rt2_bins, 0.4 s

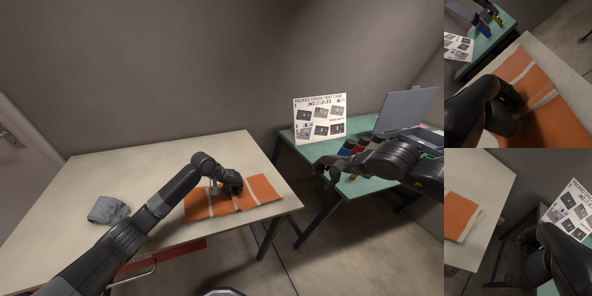R 440 -374 280, 1 0 -100, 100 9 1, 50, tips 15 14 124, 21 79 126, 4 79 125, -12 80 122, -28 82 110. L 465 -56 165, 1 -3 -100, -24 97 -3, 18, tips 15 -27 125, 21 -61 126, 4 -59 126, -12 -59 122, -27 -61 109. Base. Camera 93 -4 713, 78 -1 -63, -2 -100 0

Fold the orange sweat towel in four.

0 128 128 128 128 128 128 122 128 128 128 128 128 128 128 128 128 128 128 128 128 128 128 128 128 128 128 128 128 255 127 127 128 128 134 128 128 134 128 128 133 128 128 133 128 128 128 128
